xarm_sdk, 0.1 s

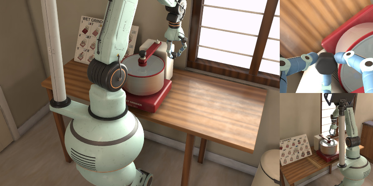R 411 -115 263, 0 -1 -100, -37 93 -1, 31, tips 0 -24 146, 20 12 146, -20 11 146. Base. Camera -790 -527 979, 71 36 -61, 44 -90 -2
arm.set_servo_cartesian([411.1, -114.6, 262.7, -179.3, -0.4, -158.3])
arm.set_gripper_position(184)
arm.move_thumb(0.0, -23.8, 145.9)
arm.move_index(20.2, 11.7, 146.0)
arm.move_middle(-19.8, 11.3, 146.3)
base.move(0.0, 0.0, 0.0)

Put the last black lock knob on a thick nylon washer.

arm.set_servo_cartesian([435.1, -83.7, 291.0, -179.4, -0.1, -143.6])
arm.set_gripper_position(94)
arm.move_thumb(0.0, -12.0, 140.8)
arm.move_index(3.5, 2.3, 137.9)
arm.move_middle(-2.8, 2.0, 137.8)
base.move(0.0, 0.1, 0.0)
